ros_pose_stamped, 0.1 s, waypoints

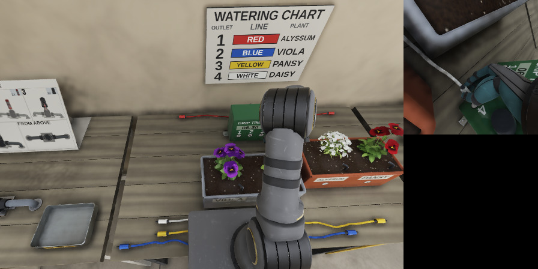R 453 -175 891, 22 -46 -86, -1 88 -47, 9, tips 12 26 104, 20 48 105, 5 48 105. Base. Head -3 53. Camera 13 155 1558, 60 -3 -80, -5 -100 0
pose: {position: {x: 0.4526, y: -0.1753, z: 0.8913}, orientation: {x: -0.031, y: 0.964, z: -0.241, w: 0.106}}
gripper: {position: 0.0094}
thumb: {thumb_x: 0.0118, thumb_y: 0.0258, thumb_z: 0.1040}
index: {index_x: 0.0196, index_y: 0.0479, index_z: 0.1052}
middle: {middle_x: 0.0050, middle_y: 0.0477, middle_z: 0.1050}
base: {forward: 0.0000, left: 0.0000, turn_left: 0.000}
head: {pan: -0.050, tilt: 0.932}

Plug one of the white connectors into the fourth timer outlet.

pose: {position: {x: 0.4656, y: -0.1777, z: 0.8875}, orientation: {x: -0.059, y: 0.964, z: -0.238, w: 0.100}}
gripper: {position: 0.0000}
thumb: {thumb_x: 0.0144, thumb_y: 0.0451, thumb_z: 0.0973}
index: {index_x: 0.0181, index_y: 0.0388, index_z: 0.1018}
middle: {middle_x: 0.0043, middle_y: 0.0387, middle_z: 0.1008}
base: {forward: 0.0003, left: -0.0001, turn_left: -0.001}
head: {pan: -0.059, tilt: 0.926}
